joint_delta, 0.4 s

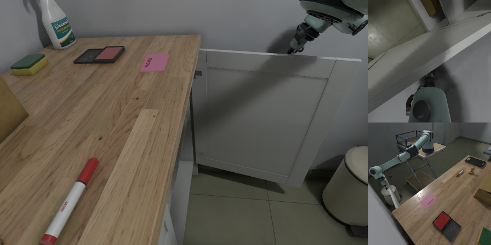R joints 61 92 -65 68 -73 -85 155, 393 -784 839, 50 -3 -87, 82 -32 48, 40. Camera 620 -4 1199, 15 -75 -65, -99 -14 -8

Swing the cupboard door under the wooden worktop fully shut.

R417479507656517487429500
